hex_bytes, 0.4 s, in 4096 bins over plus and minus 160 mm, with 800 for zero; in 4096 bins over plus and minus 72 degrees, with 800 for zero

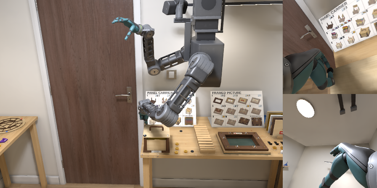R -125 158 1530, -61 34 -71, -48 -88 -1, 96, tips 15 -12 123, 21 106 124, 4 106 125, -13 107 122. L 8 850 1661, 4 100 1, 19 0 -98, 7, tips 17 -30 107, 18 -61 109, 6 -45 64, -10 -42 57. Base. Camera 992, -1 35 94, 100 3 0

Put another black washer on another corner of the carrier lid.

8008008008008008000008008008008008008008008008008008008008047F682D800800800FFF800800800800800800800800800800800800800800800
